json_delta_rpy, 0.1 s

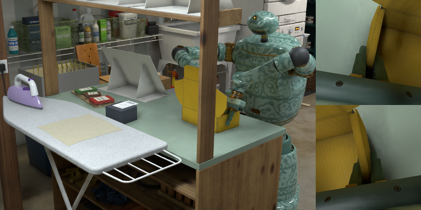R 571 -102 849, 44 -2 -90, -4 -100 0, 9. L 576 134 861, 45 -1 -89, -4 -100 -1, 10. Base. Camera 2170 1443 1614, -63 -71 -31, -75 66 0

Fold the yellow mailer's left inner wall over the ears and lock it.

{"right": {"grip": 0.00}, "left": {"position": {"x": 0.2, "y": 0.0, "z": -1.0}, "rotation": {"roll": -1.4, "pitch": 0.1, "yaw": -0.1}, "grip": 0.05}}
